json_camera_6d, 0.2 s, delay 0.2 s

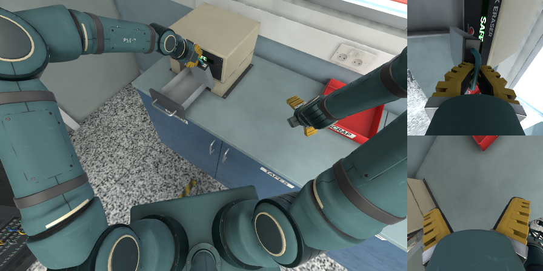R 346 -69 637, 26 -5 97, 46 88 -7, 87. L -31 -297 674, 46 -13 88, 46 -81 -36, 0. Camera 720, 0 -48 -88
{"right": {"position": [0.346, -0.069, 0.637], "rotation": [0.850, -0.464, -0.251, 0.461, 0.885, -0.074], "gripper": 0.087}, "left": {"position": [-0.031, -0.297, 0.674], "rotation": [-0.760, -0.569, 0.314, 0.460, -0.812, -0.359], "gripper": 0.000}}

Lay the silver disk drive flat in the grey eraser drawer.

{"right": {"position": [0.346, -0.068, 0.636], "rotation": [0.850, -0.463, -0.251, 0.460, 0.885, -0.074], "gripper": 0.087}, "left": {"position": [-0.098, -0.341, 0.696], "rotation": [-0.810, -0.513, 0.284, 0.402, -0.839, -0.367], "gripper": 0.000}}
